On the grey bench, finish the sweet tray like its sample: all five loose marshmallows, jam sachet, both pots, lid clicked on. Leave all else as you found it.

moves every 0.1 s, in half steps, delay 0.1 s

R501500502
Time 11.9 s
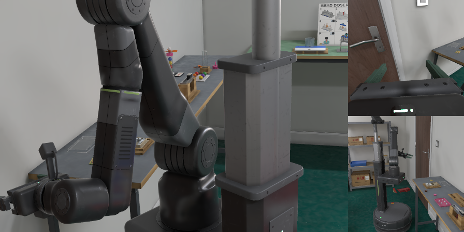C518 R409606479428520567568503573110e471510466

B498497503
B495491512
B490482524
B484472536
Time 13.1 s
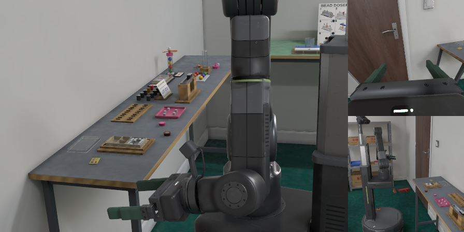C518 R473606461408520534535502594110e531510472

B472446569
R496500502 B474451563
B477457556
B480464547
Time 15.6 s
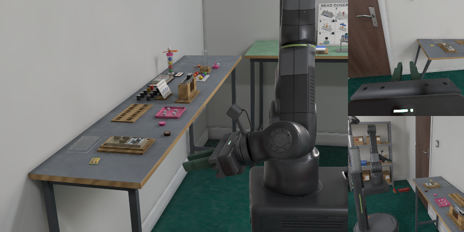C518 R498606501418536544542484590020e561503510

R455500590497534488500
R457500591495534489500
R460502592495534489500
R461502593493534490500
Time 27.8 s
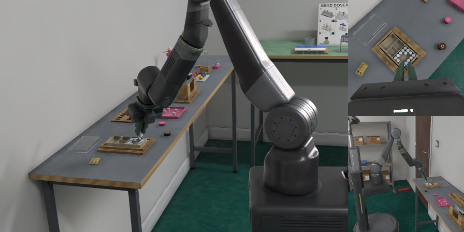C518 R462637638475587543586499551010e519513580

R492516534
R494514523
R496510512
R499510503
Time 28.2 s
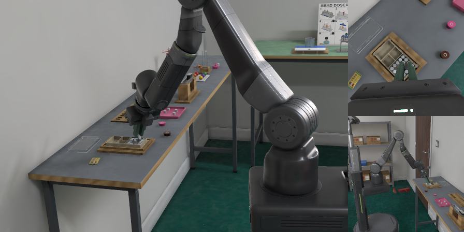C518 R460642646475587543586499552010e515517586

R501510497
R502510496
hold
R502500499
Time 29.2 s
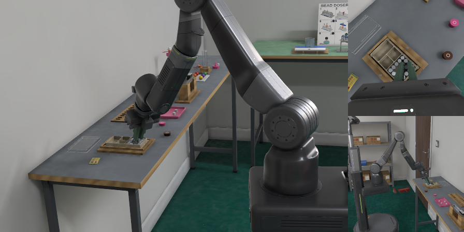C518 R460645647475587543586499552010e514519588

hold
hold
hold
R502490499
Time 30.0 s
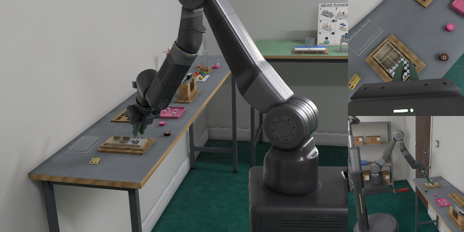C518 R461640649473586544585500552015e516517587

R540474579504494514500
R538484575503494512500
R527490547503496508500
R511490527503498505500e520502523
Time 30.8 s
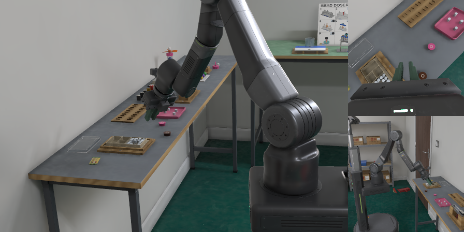C518 R470635669462581544582508557015e529516600

R509494518e507502507
R512494521501498502500e506504508
R519494540501494504500e517508525
R535494570500490507500
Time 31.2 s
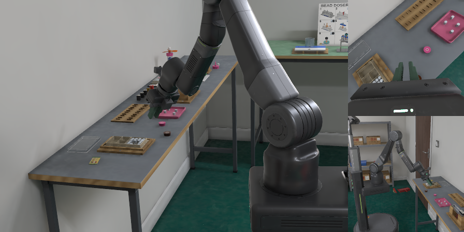C518 R473634673459580543581509559015e532517602

R545496590499488506500
R548496593499486503500
R548500593500486500500
R548502593501484497500
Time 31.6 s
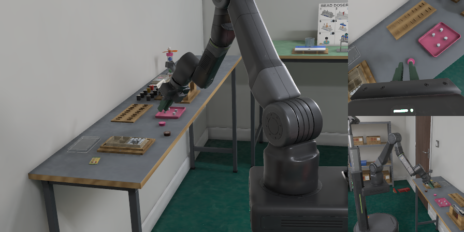C518 R482634693453579539574512566015e540521614

R546506594501482490500
R545508593502482484500
R540514582502482482500
R530520567502484482500
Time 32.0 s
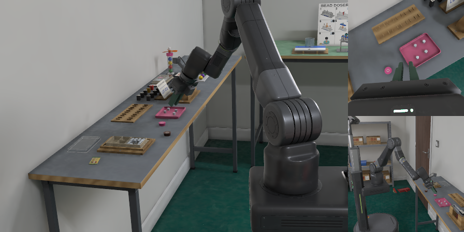C518 R492636714455583533566506575015e549530627

R513522544501490487500
R497522521
R492514506501500497500
R496506501
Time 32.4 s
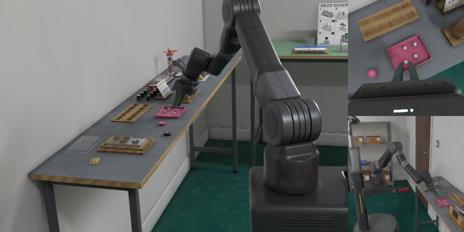C518 R494641722460587530561500579015e550539635

hold
hold
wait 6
R499498496
hold
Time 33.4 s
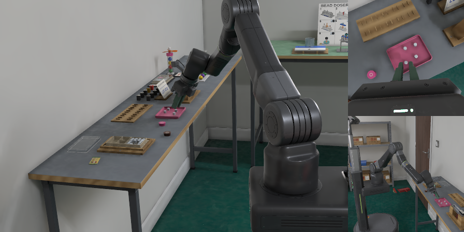C518 R494642723461587531561500579015e549540635

hold
R500500500500500500505
R497508502
R491518504
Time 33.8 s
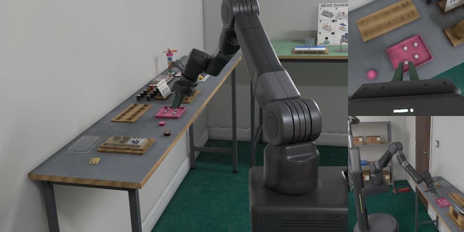C518 R493642723461587531561500579020e549540636

R489520505
R491520504
R492516503
R495510503
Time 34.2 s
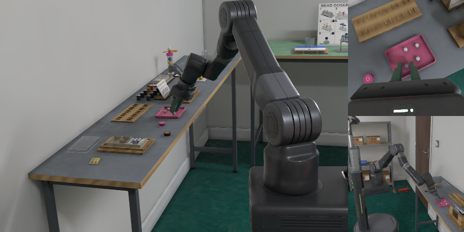C518 R491647724461587530561500579020e547543637

R498504501
hold
hold
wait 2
R501498497501496502490
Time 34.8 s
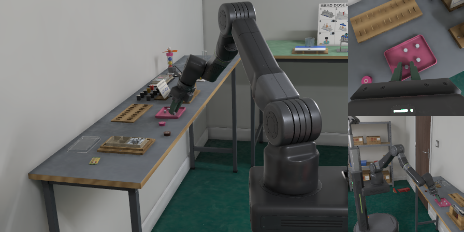C518 R491648725461587531561500579020e547545638

R499498498501494502500
hold
hold
hold
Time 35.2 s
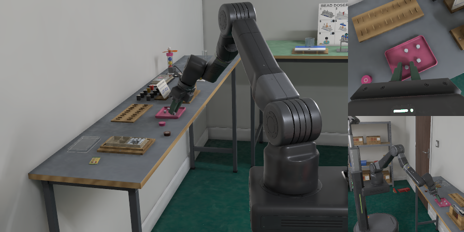C518 R490648725459586530559500581014e547545639

hold
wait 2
R501486497
R501472494
R498462479
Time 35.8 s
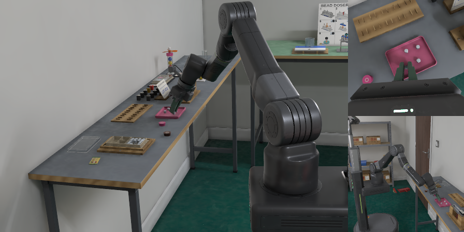C518 R490646724459586530559500581010e547545638

R492460460499498503500
R483462432499496506500
R478470409499494506500
R474476400498494504500
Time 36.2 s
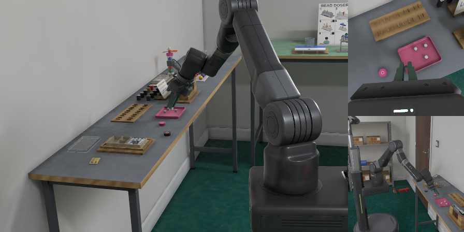C518 R488638713457585529558502582010e547536632

R476480398498494504500
R476484398498492504500
R475486397499492503500
R475488397498492501500
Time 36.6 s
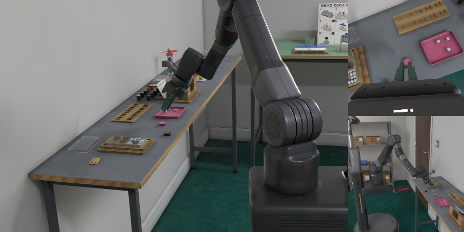C518 R482634691453584525553504585010e545524620

R476490396500492500500
R475492397500490500500
R475496397499490498500
R475500397501488497500
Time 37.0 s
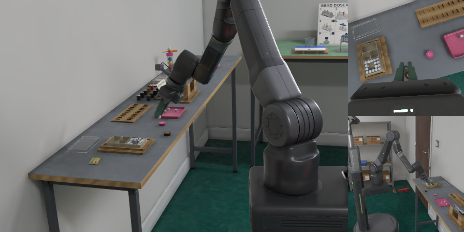C518 R477633669451584522547504588010e542516608

R475500397502488496500
R476502398502486496500
R476506403502486496500
R478512421502488496500
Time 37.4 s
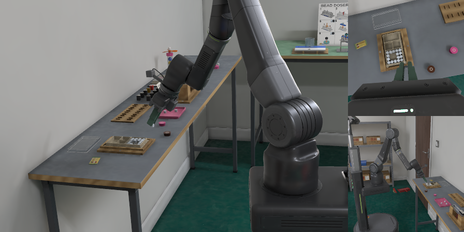C518 R471633647452586519539502592010e538511597

R480516441502490496500
R483518471501494497500
R486518493
R494512502
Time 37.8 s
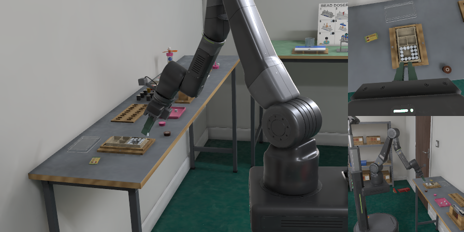C518 R467637637453587517533500594010e533511593

hold
hold
hold
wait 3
R490502507
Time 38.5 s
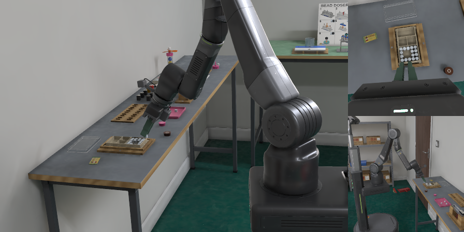C518 R466638637453587517534500594010e531512593

R478506514
R471512522
R469512523
R476510518
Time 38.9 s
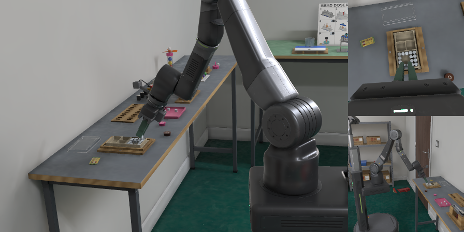C518 R461640641453587517533500594010e529515596

R485510510
R493510504
R497510499
R501510497
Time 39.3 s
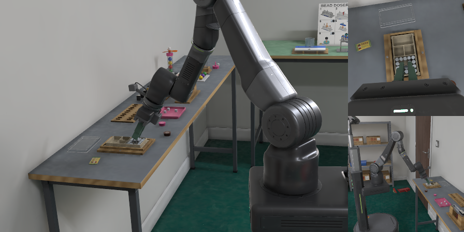C518 R458643643453587517534500594010e526518600

R501508497
R502504499
hold
hold
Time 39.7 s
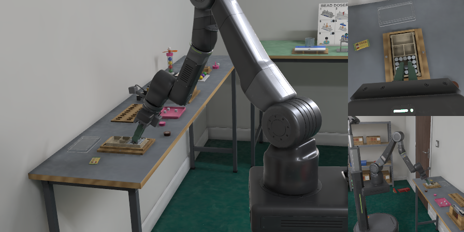C518 R458645643453587517533500594010e524519600

hold
hold
R501498497500500500505
hold
hold
R502498499
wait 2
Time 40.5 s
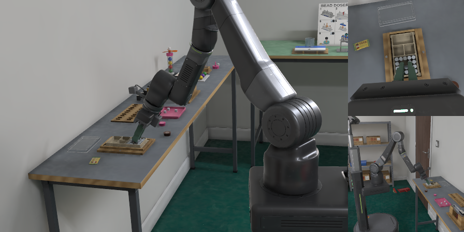C518 R458645643453587517534500594010e524519600

hold
hold
R501490497
R501478497
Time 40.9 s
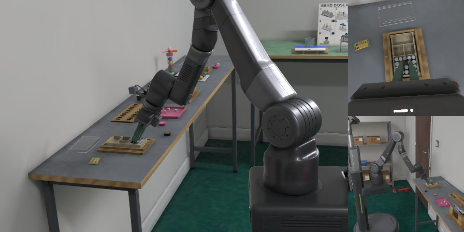C518 R458645643453587517533500594015e524519600

R507468510
R517462529499504503500
R528466553499508506500
R538474578499510506500
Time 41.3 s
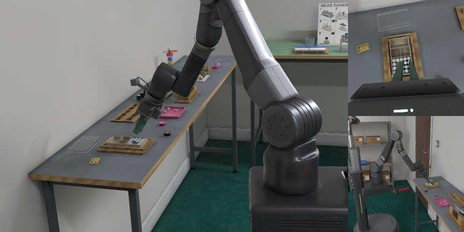C518 R460638648452586517536501593015e529516600

R543482594498510504500
R545484597498510504500
R547486596498510504500
R547490596499508503500
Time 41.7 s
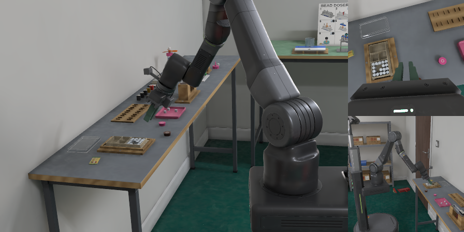C518 R471634671451585520543504590015e538519610

R547492599498508501500
R545494597500508500500
R545496597500506500500
R545500597502504499500
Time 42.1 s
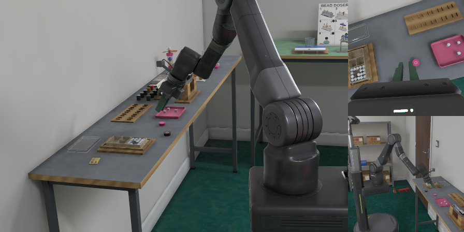C518 R481633693451585522548505588015e545524620

R545504597502506499500
R544506595502506499500
R544508595503504498500
R544510595504502495500
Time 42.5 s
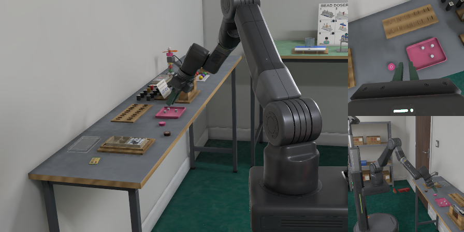C518 R489634712453585524551504586015e548531628

R539512587504502495500
R528518570502502496500
R515522548
R499522524502500499500
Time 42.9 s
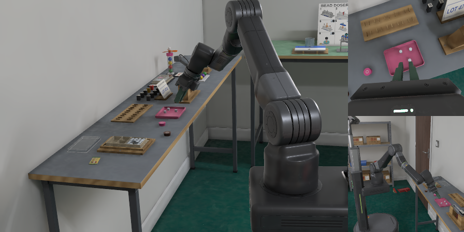C518 R497638730456586526552501586015e552543638

R493516507
R493506500
hold
R501498497
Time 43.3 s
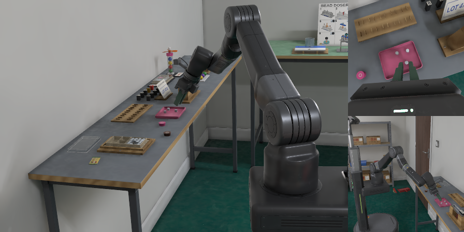C518 R496641732456586526552500586015e551548641

hold
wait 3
R497508502500500500505
R492520506
R490524507
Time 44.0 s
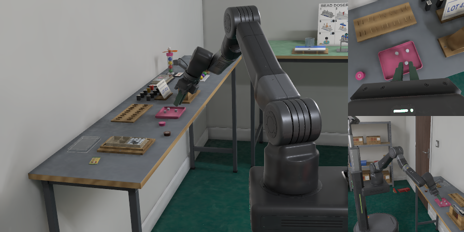C518 R495644733456586526552500586015e551550642

R489520505
R492514503
R494510502
hold
